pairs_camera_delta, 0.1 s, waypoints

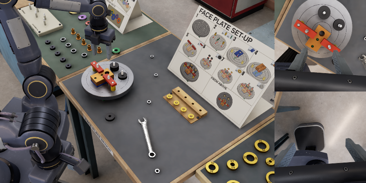R -190 232 814, 1 71 71, -35 66 -66, 110. L -144 -154 1353, 1 71 71, 91 28 -29, 55. Base. Camera 1046, -1 -71 -70

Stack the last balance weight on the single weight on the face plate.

R: position x=+1 y=+0 z=+0 | L: position x=+5 y=+30 z=-7 rotation rx=-0.2 ry=+0.2 rz=-0.2 | base forward=+0 left=+0 turn_left=+0.0
